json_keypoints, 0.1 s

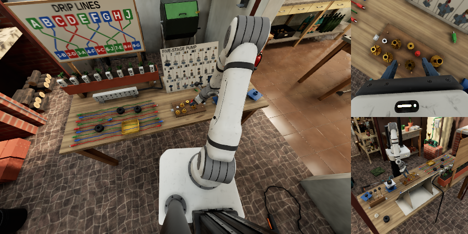R 554 -27 79, 31 34 -89, 74 -67 0, 67. Base. Camera -8 146 788, 52 -3 -85, -5 -100 0
{"arm": {"points": [516.9, -68.0, 185.4, 521.6, 2.4, 78.9, 586.0, -56.3, 78.7]}, "base": [0.0, 0.0, 0.000]}

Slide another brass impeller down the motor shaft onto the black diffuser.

{"arm": {"points": [515.8, -69.4, 179.1, 533.5, -10.8, 72.6, 572.1, -45.9, 72.5]}}
